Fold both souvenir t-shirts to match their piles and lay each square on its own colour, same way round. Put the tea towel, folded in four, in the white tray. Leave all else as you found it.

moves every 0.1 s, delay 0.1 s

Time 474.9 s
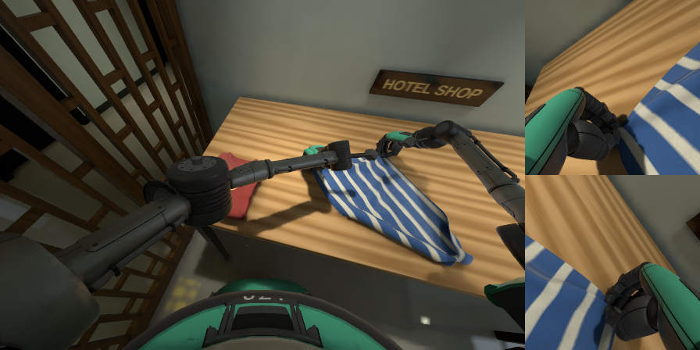C553 R619625371500600502475498597000t516546619i521560623m504562624r488560622l472562610e608565267 L549625353500600505507505400000t516453621i520442626m503448624r487451622l472448609e474560291 E500548

R501506497t502514493i500488496m500494498r500498500l500498500
R501506496t502515493i500487496m500493498r500498500l500498500
hold
Rr500499500l500498500
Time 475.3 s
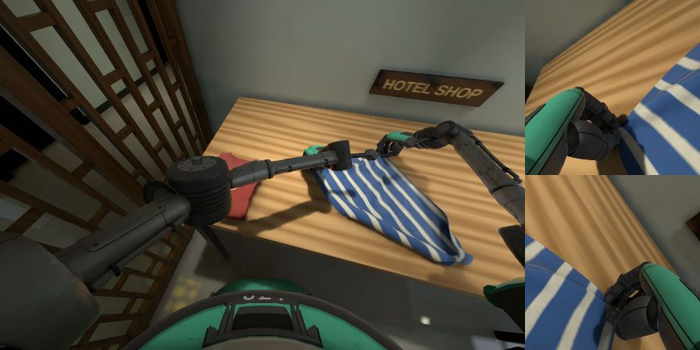C553 R619624370500600502475498597000t517546620i522559624m504561624r488558622l472559610e608565266 L549625353500600505507505400000t516453621i520442626m503448624r487451622l472448609e474560291 E500548

Rt502516492i499486495m500492497r500498500
hold
hold
Rl500499500
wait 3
R500501497499500500500 L500496500
R500495496500500501500 L501490500500501500500
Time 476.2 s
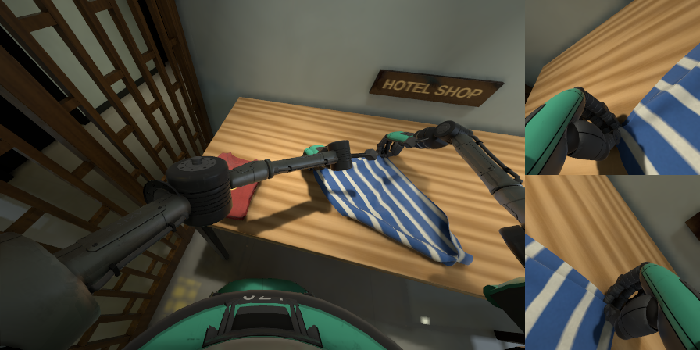C553 R619624369500600501475499597000t517546620i522559624m504560624r488556622l472558610e609565266 L549624353500600505507505400000t516453621i520442626m503448624r487451622l472448609e474560291 E500548

R500486497502500501500i498486495 L502483500501503500500
R500477496503501501500t501517492m501492497r500499500 L502477500502503500500
R499473496504502501500 L501474500502503500500
R500474495504502501500i499485494l500499500 L500474500503503500500l501501500
